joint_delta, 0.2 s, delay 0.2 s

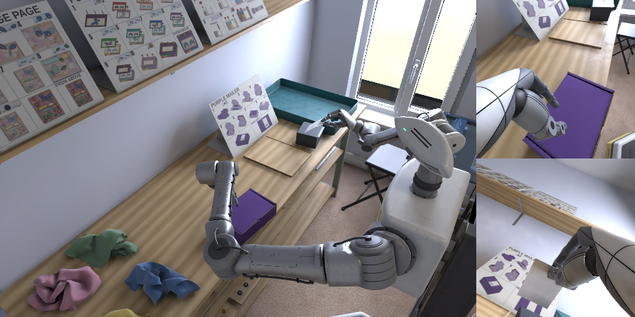R joints 9 84 -50 79 68 61 21, 592 -654 168, 89 29 -36, 36 5 93, 0, tips 18 48 133, 18 57 135, 7 48 69, -11 45 61. L joints 66 35 -55 87 88 -72 22, 655 15 135, -47 -10 -88, -65 71 26, 17, tips 15 -28 135, 17 -74 135, 7 -47 80, -11 -44 71. Torso joints 718. Base. Camera 36 859 1172, 46 -64 -62, -82 -58 -1

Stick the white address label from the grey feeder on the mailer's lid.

R448511563758668452199500t503532482i508463477m500501499r500500499 L500500500500499500501500t500499499i500499500m500500500r500500500 B500500500
